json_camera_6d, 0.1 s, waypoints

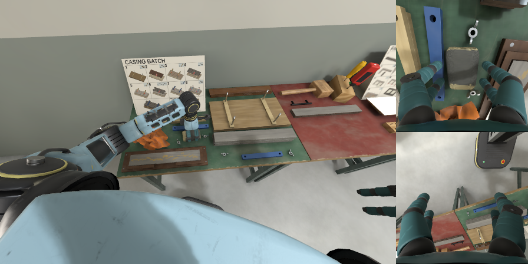R 439 167 280, 0 53 85, -96 -23 15, 112, tips 19 -66 131, 19 66 131, -19 66 131, -19 -66 131. L -33 3 700, 0 53 85, 17 84 -52, 69, tips 19 43 131, 19 -43 131, -19 -43 131, -19 43 131. Base. Head 16 58. Camera 633, 0 -53 -85
{"right": {"position": [0.439, 0.167, 0.280], "rotation": [-0.275, 0.816, -0.509, -0.962, -0.232, 0.146], "gripper": 0.112, "thumb": [0.019, -0.066, 0.131], "index": [0.019, 0.066, 0.131], "middle": [-0.019, 0.066, 0.131], "ring": [-0.019, -0.066, 0.131]}, "left": {"position": [-0.033, 0.003, 0.700], "rotation": [0.985, -0.147, 0.089, 0.172, 0.835, -0.522], "gripper": 0.069, "thumb": [0.019, 0.043, 0.131], "index": [0.019, -0.043, 0.131], "middle": [-0.019, -0.043, 0.131], "ring": [-0.019, 0.043, 0.131]}, "base": [0.000, 0.000, 0.000], "head": [0.278, 1.013]}

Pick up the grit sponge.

{"right": {"position": [0.439, 0.168, 0.281], "rotation": [-0.275, 0.816, -0.508, -0.962, -0.232, 0.147], "gripper": 0.112, "thumb": [0.019, -0.066, 0.131], "index": [0.019, 0.066, 0.131], "middle": [-0.019, 0.066, 0.131], "ring": [-0.019, -0.066, 0.131]}, "left": {"position": [-0.034, 0.009, 0.709], "rotation": [0.984, -0.152, 0.090, 0.177, 0.836, -0.519], "gripper": 0.069, "thumb": [0.019, 0.043, 0.130], "index": [0.019, -0.043, 0.131], "middle": [-0.019, -0.043, 0.131], "ring": [-0.019, 0.043, 0.131]}, "base": [0.000, 0.000, 0.000], "head": [0.279, 1.013]}
